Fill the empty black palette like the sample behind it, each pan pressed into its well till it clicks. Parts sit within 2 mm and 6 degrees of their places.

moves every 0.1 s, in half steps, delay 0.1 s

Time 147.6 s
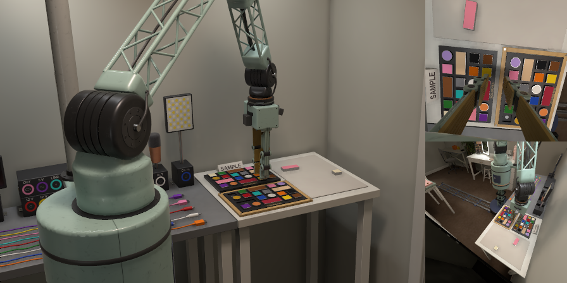C519 R538686717499600499532499405040e508500663

R570502582503502497500
R571502580503504497500
R570502579
R562502573505504497500
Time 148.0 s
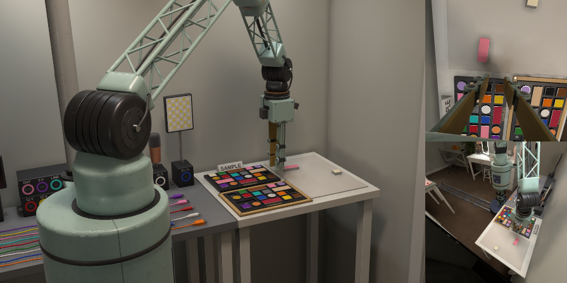C519 R553686735499600498530498405040e514513667

R552504560
R538508546505504497500
R528510532
R517510521
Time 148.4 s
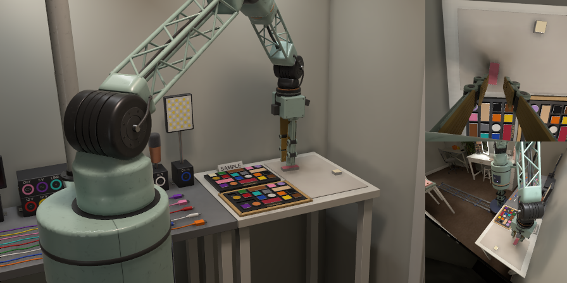C519 R563687747499600498528499404040e519524671

R508506512
R503506505
hold
hold
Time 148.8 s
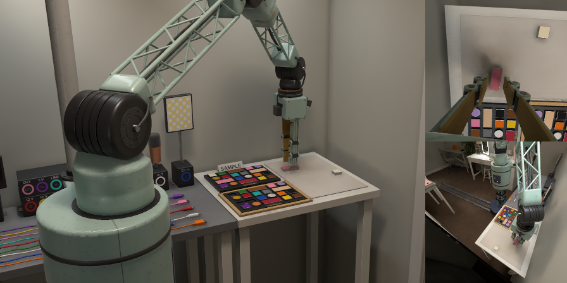C519 R565688749500600499528500404040e520527672

R500514500
R500526500500502500500
R500526500
R500510500
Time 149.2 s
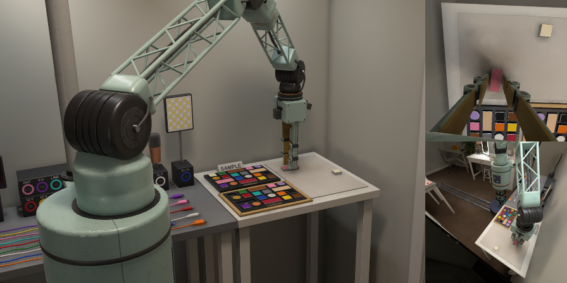C519 R565692749500600499527500404040e520529672

hold
hold
hold
R500500500500500500478
hold
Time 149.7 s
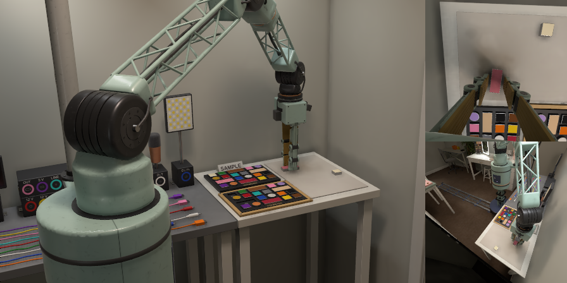C519 R565692749500600500527500404040e520530673

hold
hold
hold
hold
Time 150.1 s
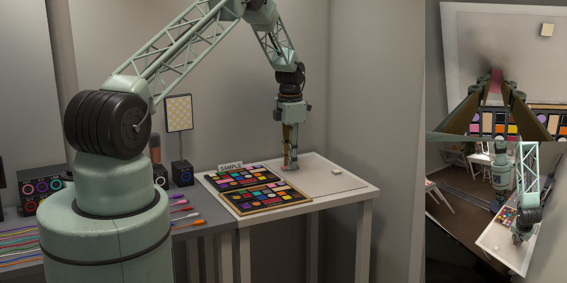C519 R565692749500600500527500404027e520530673

R500498500
R500488500
R498476499
R495472491500498500500
R486476479
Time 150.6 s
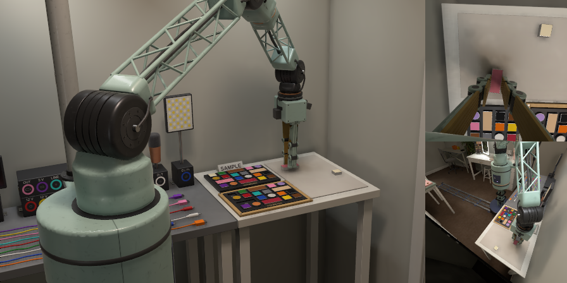C519 R565690749500600500527500404027e520528672

R476484460500498500500
R467490445499498502500
R458494431499496502500
R452498423
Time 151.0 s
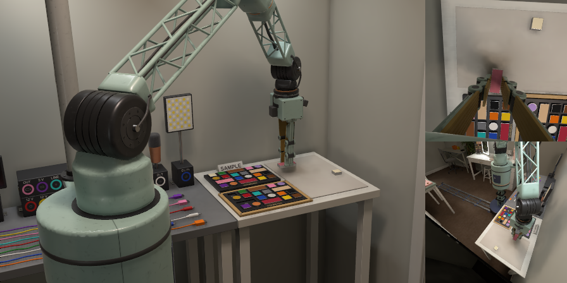C519 R560686741501600501528501404027e517518668

R448498418496498502500
R449500416
R451502417495496503500
R450500419
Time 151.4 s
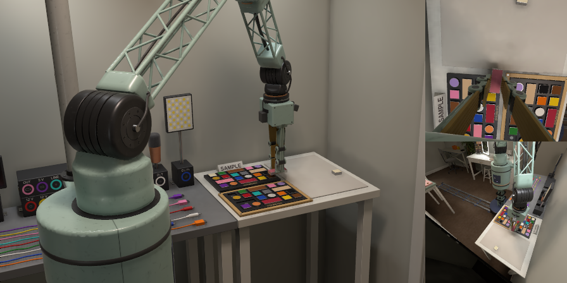C519 R550686724501600502530501405027e514506663

R450498419496498502500
R450500419496498502500
R449500416495496503500
R450500419
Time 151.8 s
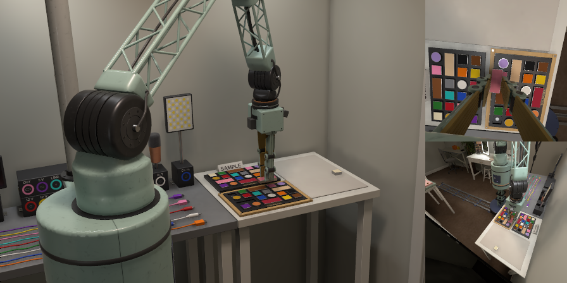C519 R539686706501600502532501405027e511496658

R448500418496498502500
R451500420
R456502427496496502500
R463504440
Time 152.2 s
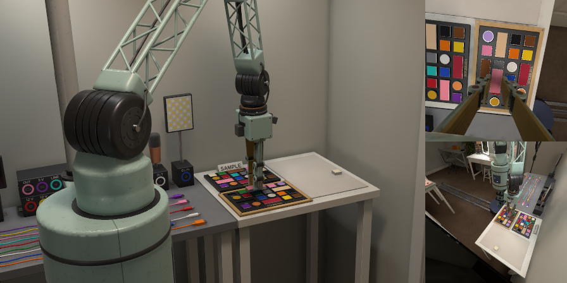C519 R528686688501600501534501406027e508490654

R474504456
R481504469497498503500
R488506480
R493508489
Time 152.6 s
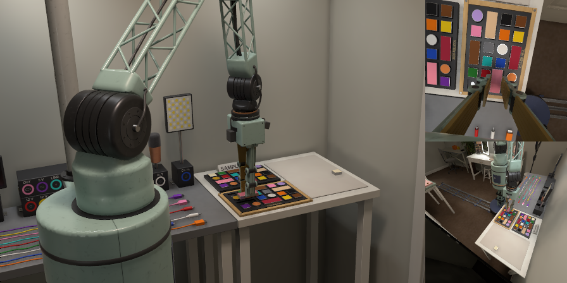C519 R522687678500600500536500407027e507488653

hold
hold
hold
R500510500
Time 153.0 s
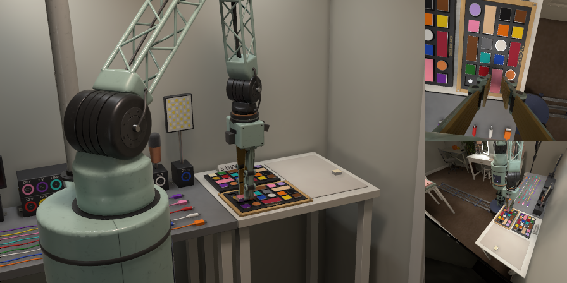C519 R521688676499600500536500407027e507488653

R500520500
R500518500501500498500
R500510500501500498510
R500504500500500500505
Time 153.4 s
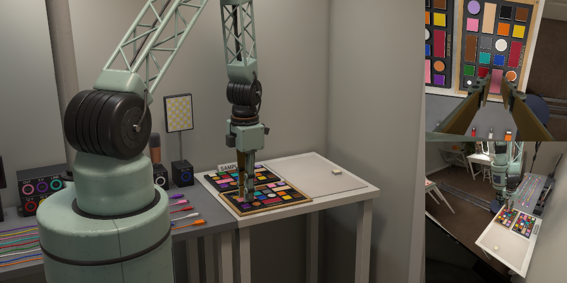C519 R521691676500600500536500407027e508491655

hold
hold
hold
R500498500
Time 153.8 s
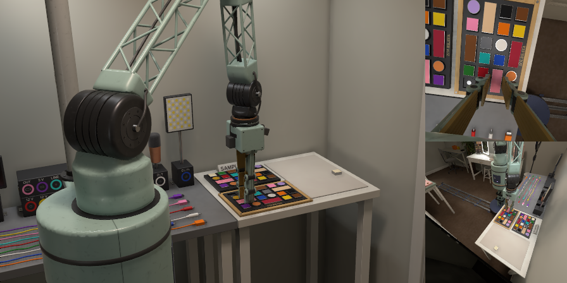C519 R521691676499600500536500407032e509491655

R498494499
hold
R500498500
R500500500500500500484
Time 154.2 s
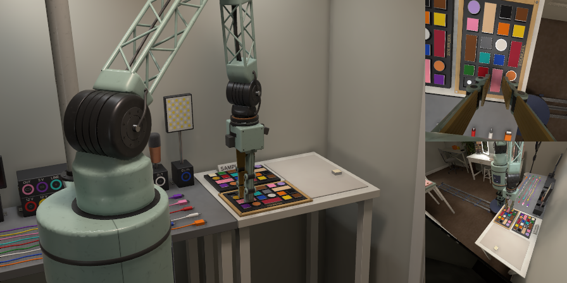C519 R521690676500600500536500407032e508490654

hold
R500500500
hold
hold
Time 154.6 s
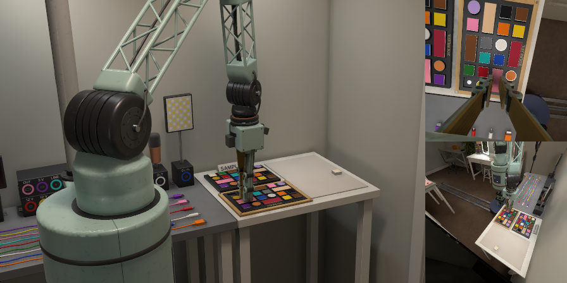C519 R521690676500600500536500407016e508490654

R500506500
R500514500
R500522500
R500526500
R500528500
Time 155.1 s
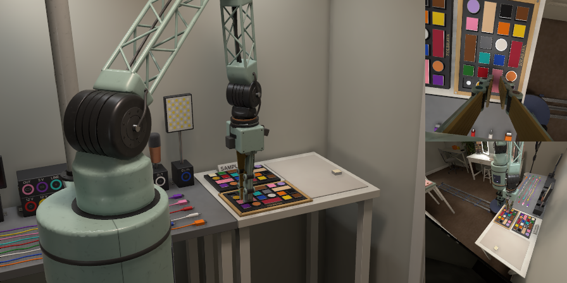C519 R521691676500600500536500407016e509492655

hold
hold
R500510500
R500494500
R500480500
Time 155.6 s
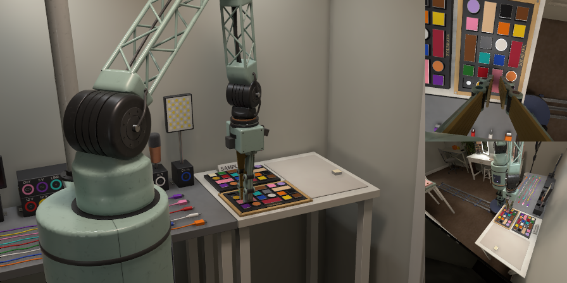C519 R521692676500600500536500407016e509491655

R502470501500500500524
R512476507
R523484516
R542494528500502500500
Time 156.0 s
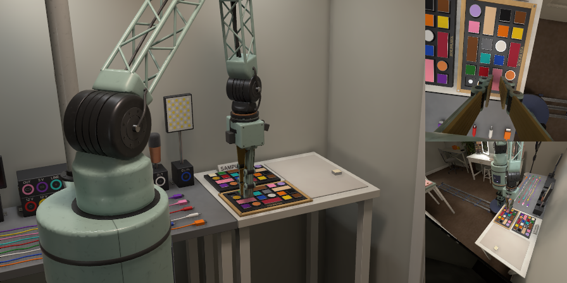C519 R522687677500600500536500407024e507488652

R557498538
R572500548
R581500555
R586500559501502498500
